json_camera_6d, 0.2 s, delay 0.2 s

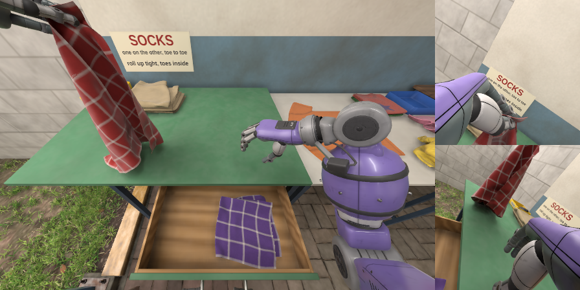R 107 23 413, -22 55 81, -84 -53 13, 51, tips 15 14 125, 21 80 125, 4 80 126, -13 81 122. L -282 -239 274, 67 -20 71, 65 62 -44, 0, tips 15 -43 124, 22 -52 126, 4 -47 126, -13 -47 122. Base. Head 0 48. Camera 1285, 0 -67 -74
{"right": {"position": [0.107, 0.023, 0.413], "rotation": [-0.502, 0.645, -0.575, -0.835, -0.534, 0.130], "gripper": 0.051, "thumb": [0.015, 0.014, 0.125], "index": [0.021, 0.080, 0.125], "middle": [0.004, 0.080, 0.126], "ring": [-0.013, 0.081, 0.122]}, "left": {"position": [-0.282, -0.239, 0.274], "rotation": [0.361, -0.756, -0.546, 0.648, 0.624, -0.437], "gripper": 0.000, "thumb": [0.015, -0.043, 0.124], "index": [0.022, -0.052, 0.126], "middle": [0.004, -0.047, 0.126], "ring": [-0.013, -0.047, 0.122]}, "base": [0.000, 0.000, 0.000], "head": [-0.001, 0.837]}

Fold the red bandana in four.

{"right": {"position": [0.108, 0.023, 0.413], "rotation": [-0.502, 0.645, -0.576, -0.835, -0.535, 0.129], "gripper": 0.052, "thumb": [0.015, 0.014, 0.124], "index": [0.021, 0.080, 0.125], "middle": [0.004, 0.080, 0.126], "ring": [-0.013, 0.081, 0.122]}, "left": {"position": [-0.230, -0.256, 0.256], "rotation": [0.315, -0.774, -0.549, 0.658, 0.595, -0.461], "gripper": 0.000, "thumb": [0.021, -0.081, 0.102], "index": [0.018, -0.026, 0.113], "middle": [0.006, -0.035, 0.118], "ring": [-0.012, -0.048, 0.122]}, "base": [0.000, 0.000, 0.000], "head": [-0.001, 0.835]}
